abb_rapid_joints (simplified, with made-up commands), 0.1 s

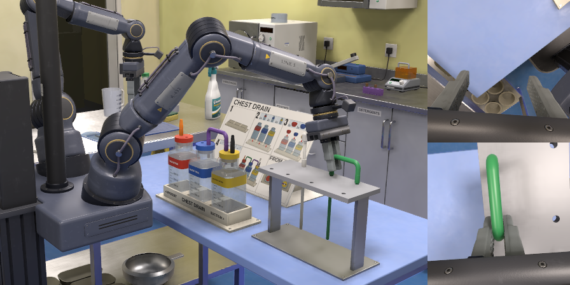R joints 36 27 13 75 -43 67 78, 468 -549 1078, 0 -29 -96, -100 0 0, 11. L joints 8 5 14 105 -22 73 -34, 381 254 1142, 0 0 -100, -72 -69 1, 74. Torso joints 588. Base. Camera -694 -1498 1534, 61 75 -26, 78 -63 1
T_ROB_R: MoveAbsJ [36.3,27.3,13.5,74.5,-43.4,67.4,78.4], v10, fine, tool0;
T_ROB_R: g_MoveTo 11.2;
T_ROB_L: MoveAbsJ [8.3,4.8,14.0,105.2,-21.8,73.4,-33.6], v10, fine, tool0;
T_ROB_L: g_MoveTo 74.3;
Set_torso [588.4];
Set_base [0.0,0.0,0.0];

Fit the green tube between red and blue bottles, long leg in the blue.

T_ROB_R: MoveAbsJ [35.4,25.9,13.7,72.0,-42.3,70.9,76.6], v150, fine, tool0;
T_ROB_R: g_MoveTo 7.2;
